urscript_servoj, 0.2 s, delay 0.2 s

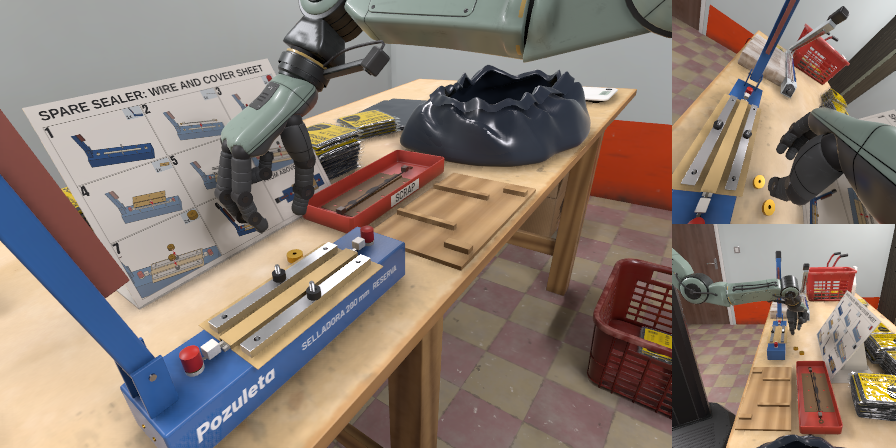R joints -69 33 62 34 -80 -68, 196 631 119, 0 0 -100, -71 70 0, 40, tips 19 26 149, 30 84 150, 8 86 150, -13 48 80. Torso joints 759. Base. Camera -239 406 352, 83 28 -48, 27 -96 -9
servoj([-1.2016, 0.5830, 1.0810, 0.5896, -1.4048, -1.1812])
rq_move(167)
set_thumb([0.019, 0.026, 0.149])
set_index([0.030, 0.084, 0.150])
set_middle([0.008, 0.086, 0.150])
set_ring([-0.013, 0.048, 0.080])
set_torso([0.759])
set_base([0.000, 0.000, 0.0000])

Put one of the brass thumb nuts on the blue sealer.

servoj([-1.1884, 0.6365, 0.9187, 0.6077, -1.3281, -1.2721])
rq_move(178)
set_thumb([0.019, 0.031, 0.148])
set_index([0.030, 0.081, 0.150])
set_middle([0.008, 0.083, 0.149])
set_ring([-0.013, 0.048, 0.078])
